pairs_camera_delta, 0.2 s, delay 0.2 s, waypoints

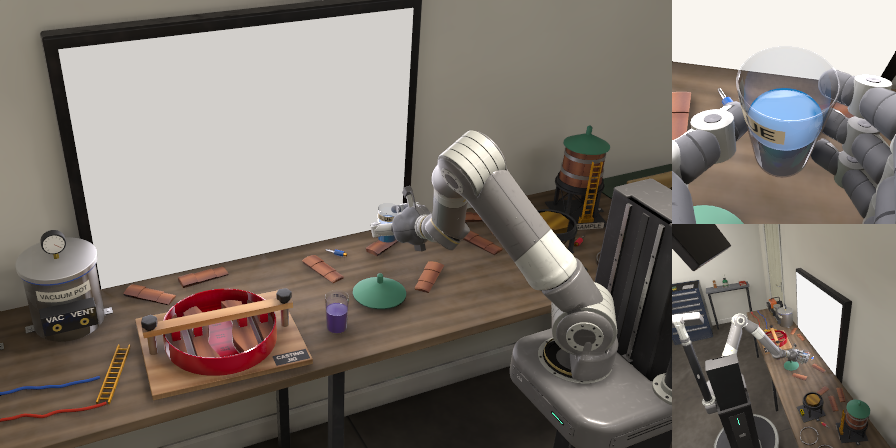R 141 -2 2110, -44 -5 90, 88 -25 42, 49, tips 0 -37 176, 30 33 178, 0 35 178, -30 34 178. Base. Camera 1226, 1 -86 -51

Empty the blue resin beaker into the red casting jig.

position x=-45 y=+4 z=-24 rotation rx=+0.0 ry=-4.7 rz=-2.8 grip=-15 thumb thumb_x=+0 thumb_y=+9 thumb_z=-1 index index_x=+0 index_y=-3 index_z=-1 middle middle_x=+0 middle_y=-8 middle_z=-2 ring ring_x=+0 ring_y=-4 ring_z=-1 | base forward=+0 left=+0 turn_left=+0.1
